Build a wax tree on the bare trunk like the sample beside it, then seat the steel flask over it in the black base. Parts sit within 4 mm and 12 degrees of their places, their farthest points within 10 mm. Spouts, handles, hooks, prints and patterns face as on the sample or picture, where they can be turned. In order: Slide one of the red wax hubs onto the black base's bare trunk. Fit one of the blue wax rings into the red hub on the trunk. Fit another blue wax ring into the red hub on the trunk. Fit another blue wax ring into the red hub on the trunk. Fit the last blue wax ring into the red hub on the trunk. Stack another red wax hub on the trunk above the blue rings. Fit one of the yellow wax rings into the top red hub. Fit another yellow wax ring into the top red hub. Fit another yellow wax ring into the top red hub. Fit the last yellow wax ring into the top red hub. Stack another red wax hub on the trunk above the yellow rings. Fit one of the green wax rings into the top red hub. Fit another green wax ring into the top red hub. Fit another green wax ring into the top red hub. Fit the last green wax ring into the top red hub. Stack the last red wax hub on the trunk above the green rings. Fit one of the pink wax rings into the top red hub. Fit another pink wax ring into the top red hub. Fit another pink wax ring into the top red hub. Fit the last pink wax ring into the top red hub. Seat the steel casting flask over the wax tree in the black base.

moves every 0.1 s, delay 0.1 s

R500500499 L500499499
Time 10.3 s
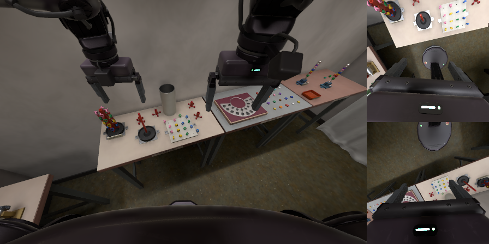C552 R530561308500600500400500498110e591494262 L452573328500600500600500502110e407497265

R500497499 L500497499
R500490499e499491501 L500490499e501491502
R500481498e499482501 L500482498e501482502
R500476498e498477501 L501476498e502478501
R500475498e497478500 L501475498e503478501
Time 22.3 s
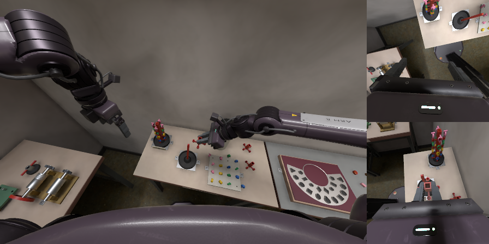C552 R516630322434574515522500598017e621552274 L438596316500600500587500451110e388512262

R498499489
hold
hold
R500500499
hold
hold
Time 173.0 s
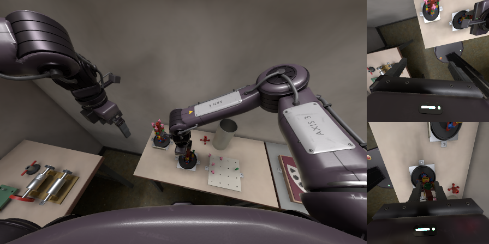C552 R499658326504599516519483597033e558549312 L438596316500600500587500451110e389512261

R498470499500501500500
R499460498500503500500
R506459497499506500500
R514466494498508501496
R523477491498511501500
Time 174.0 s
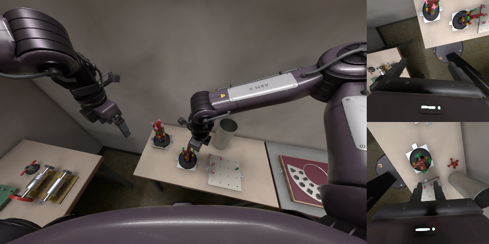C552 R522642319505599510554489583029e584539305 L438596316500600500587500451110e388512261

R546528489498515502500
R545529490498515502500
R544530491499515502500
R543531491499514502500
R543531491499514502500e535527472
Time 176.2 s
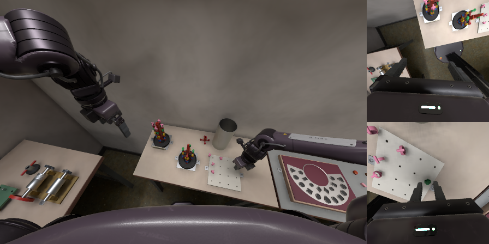C552 R577682310500600500593500536029e621564273 L438596316500600500587500451110e388512261

hold
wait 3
R500504499500502500500
R500508498500503500500
R500512498501503500500
R499514499
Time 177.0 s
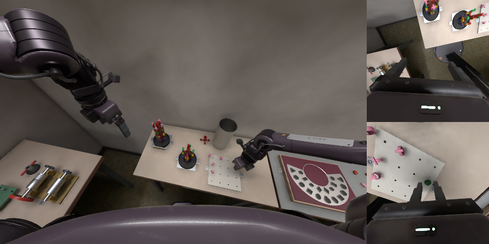C552 R577684309500600500594500533029e620566273 L438596316500600500587500451110e388512261

R500513499500501500500
R500510499
hold
R499501499
R500500499500500499492
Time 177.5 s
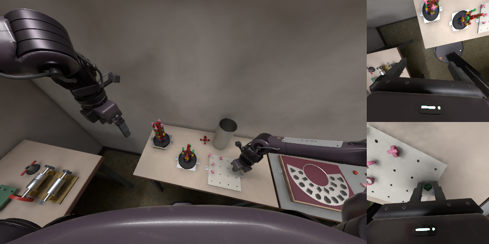C552 R577690309500600500595500532029e619568275 L438596316500600500587500451110e388512261

hold
R500499499
hold
hold
hold
R499492499500500501500
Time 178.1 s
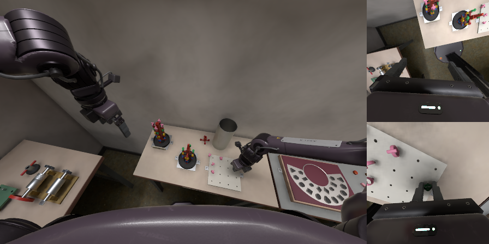C552 R577690309501600500595500532021e619568276 L438596316500600500587500451110e388512261

R499485499500499501500
R499481499501497500500
R497478499501494500500
R492472497500486500500
R485468497499477500500
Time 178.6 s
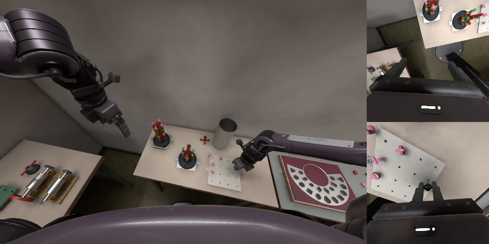C552 R576681309499600501592500539021e622564271 L438596316500600500587500451110e388512261

R478469495500471500500
R472472494500468500500e493490513
R469477494500467500500e491489519
R467481494500467500500
R465483493500466500500
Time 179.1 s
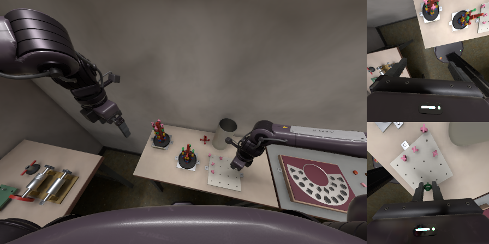C552 R561665306499600500550500586021e619558278 L438596316500600500587500451110e388512261

R463485494501466501500
R462487495501467502500
R461488496500467501500
R459489497500467501500
R458490499500467501500
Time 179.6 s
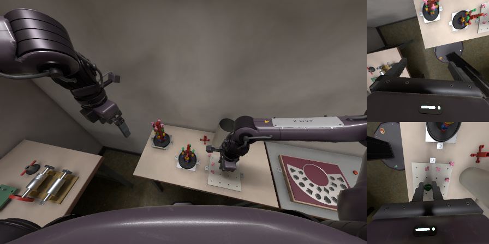C552 R542658304497600500494499600021e606556293 L438596316500600500587500451110e388512261

R458491503500467501500e462493530
R458491505499466501500e458490528
R459491509500467500500
R461493511501467500500
R465494514501467499500
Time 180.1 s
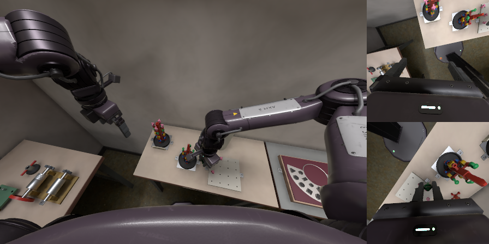C552 R517654308498600498430499572021e584552306 L438596316500600500587500451110e388512261

R469496516501467499500
R475499516502468500500
R483502514502472500500
R492504510501479500500
R498504504501487500500
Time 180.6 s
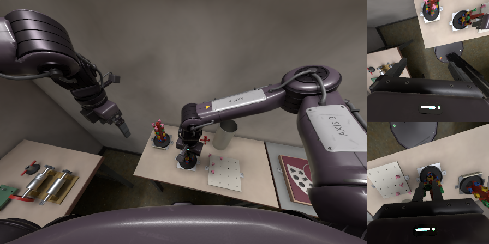C552 R505654316500600500403500525021e570549311 L438596316500600500587500452110e389512261

R501502501501494500500
hold
hold
hold
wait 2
R502500498
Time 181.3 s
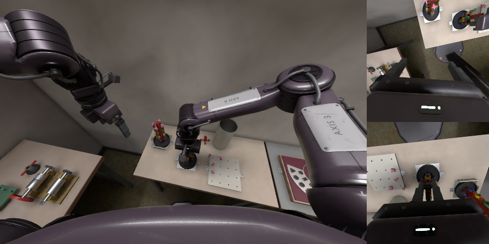C552 R504655317500600501402500520021e569549311 L438596316500600500587500451110e388512261

hold
hold
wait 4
R501502500
R501505500
R500507500500500501500
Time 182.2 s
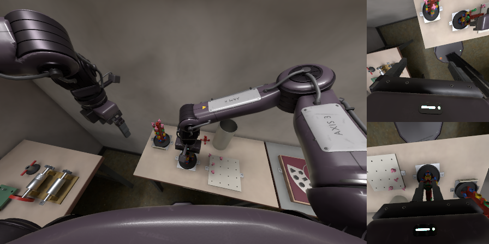C552 R505656317500600500402500520021e569550311 L438596316500600500587500451110e388512261

R500507500
R501506499
R501505499
R501504499
R501503499
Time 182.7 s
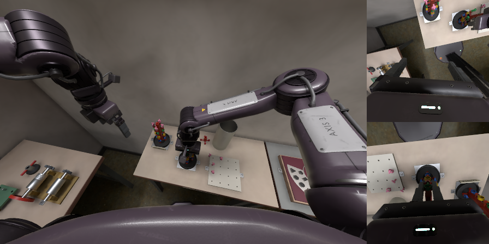C552 R504659317499600500402499520021e568552311 L438596316500600500587500451110e388512261

R501502499
hold
hold
hold
hold
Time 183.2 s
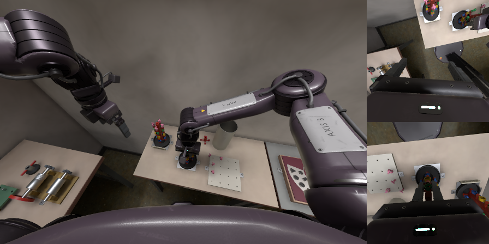C552 R504660317499600500402499520021e568553311 L438596316500600500587500451110e388512261

hold
R501499499500500500512
hold
hold
hold
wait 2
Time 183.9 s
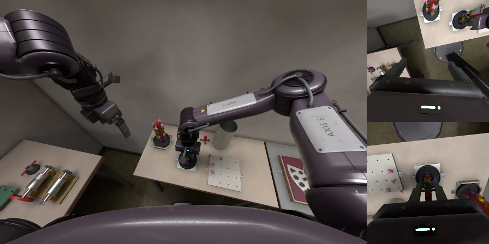C552 R504660317499600500402499520033e568553311 L438596316500600500587500451110e388512261

hold
hold
R501494497500501500500
R500487496501503500500
R500475496501506500500
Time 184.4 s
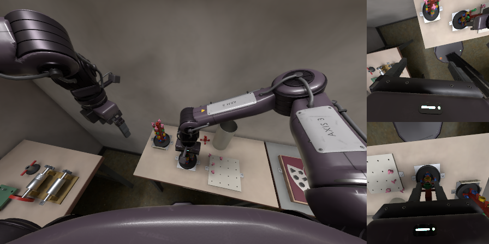C552 R504657317499600501402499522033e569551311 L438596316500600500587500451110e388512261

R500464495501509500500
R501458498503513499500e504476496
R503458503503517498500e498466494
R505468510504518498500e497473495
R507481516504519498500e495480496
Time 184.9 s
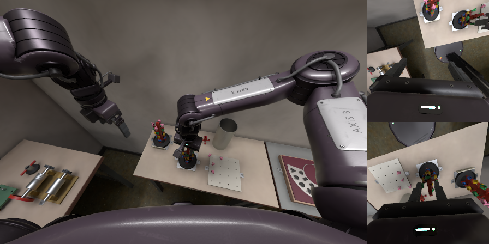C552 R504638317501600505410499544033e570537309 L438596316500600500587500451110e388511261

R513497525505521497500e491488498
R517508533506523495500e489498501
R520518536505524495500
R523526536505525495500
R525531534504525494500
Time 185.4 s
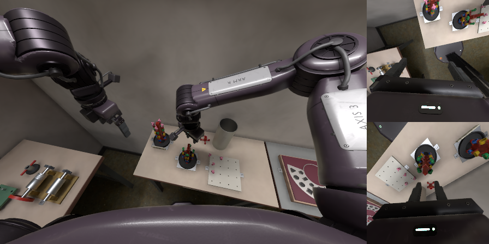C552 R514643336514598511440499580033e565538309 L438596316500600500587500451110e389511261

R526532532503524495500
R526533530502523496500
R528534528502523498500
R528534525501523499500
R529535522500522500500
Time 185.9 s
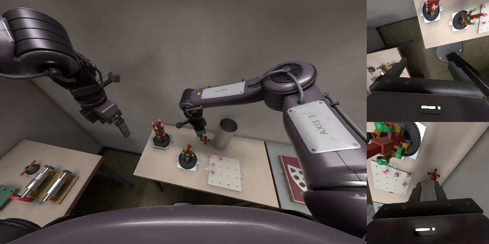C552 R527660351525597506478500598033e560554312 L438596316500600500587500451110e389512261

R525533518500519502500
R521530513501516503500
R513523507501510502500
R507515502500504501500
R502507500
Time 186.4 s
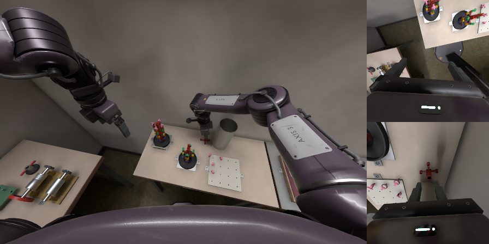C552 R537676359523597498507500600033e558566311 L438596315500600500587500451110e388512260

hold
R501499499501500500500
hold
hold
hold
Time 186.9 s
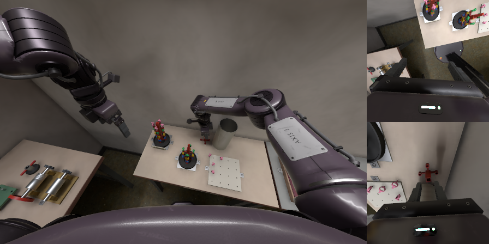C552 R537677360523597498507500600033e558567311 L438596316500600500587500451110e388512261

hold
hold
R501504499
R501510500
R500516500
R500519499500499501500
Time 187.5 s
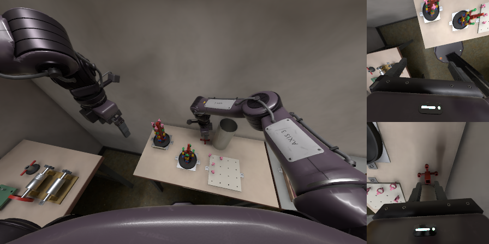C552 R537683360522597498507500600033e555570311 L438596316500600500587500451110e388512261

R501516499
R501511499e492517496
R501506498
hold
hold
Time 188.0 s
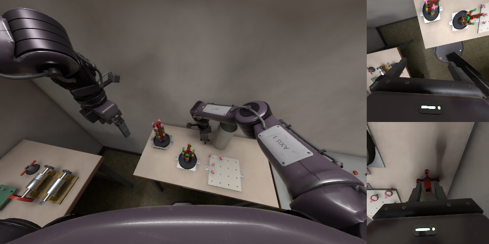C552 R537687360522598499506500600033e554576309 L438596316500600500587500451110e388512261

R501498499500500500482
hold
R501499498
hold
hold
hold
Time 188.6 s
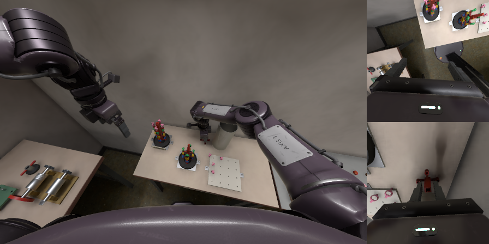C552 R537687360522598498506500600017e553576309 L438596316500600500587500451110e388512261

hold
hold
R502493498500501500500
R502485497
R498473494500502499500
R493463489500502498500
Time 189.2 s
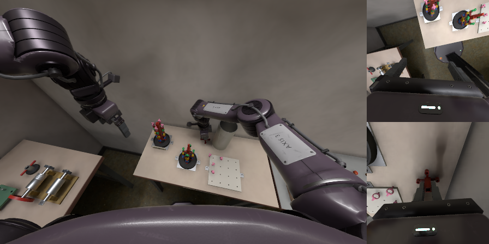C552 R537681359523597498508500600017e557571310 L438596316500600500587500451110e388512261

R488458484500502498500
R484456480500503498500
R482456479500503500500e505471502
R480456479500503502500e502464500
R481457478500503503500e502464499
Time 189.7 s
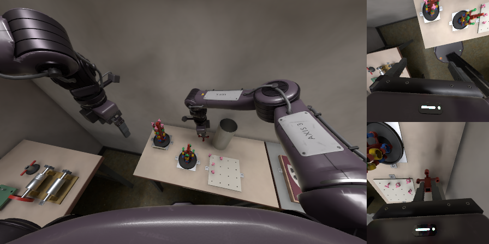C552 R527657350523597498513499599017e562554312 L438596316500600500587500451110e388512261

R482458477500503504500e505463496
R483459475500503504500e504464494
R483459472499503503500e500463492
R481463468499503501500e491465492
R480471465499502498500e484470492
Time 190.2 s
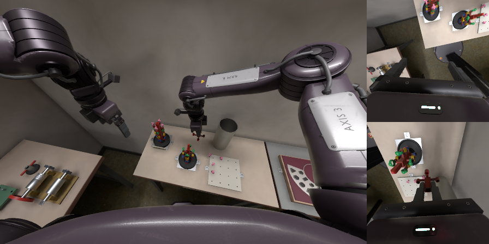C552 R518637338518598497518500598017e563533308 L438596316500600500587500451110e388512261

R479480463499502497500e477475492
R479490466499501497500e477486495
R484497475e483497499
R490500484
R496500492
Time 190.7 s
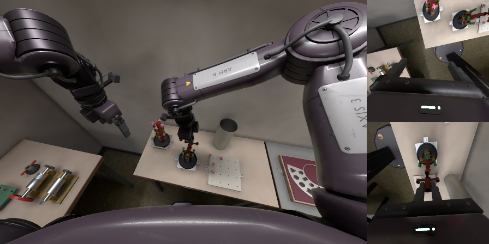C552 R507630321522597496520500598017e555526306 L438596316500600500587500451110e389512261

R500500497
hold
hold
hold
hold
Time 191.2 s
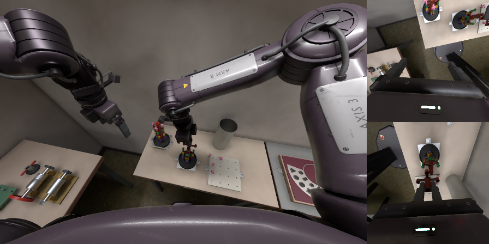C552 R507630320522597495520500598017e554526306 L438596316500600500587500451110e389512261

hold
hold
hold
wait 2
R500501503
R499503508
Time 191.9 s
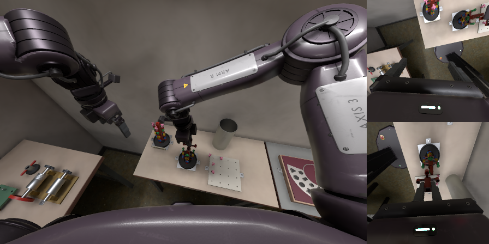C552 R507630321522597495520500598017e554526306 L438596316500600500587500451110e389512261

R499505508
R500506506
R500506503
R501506500
R501506499
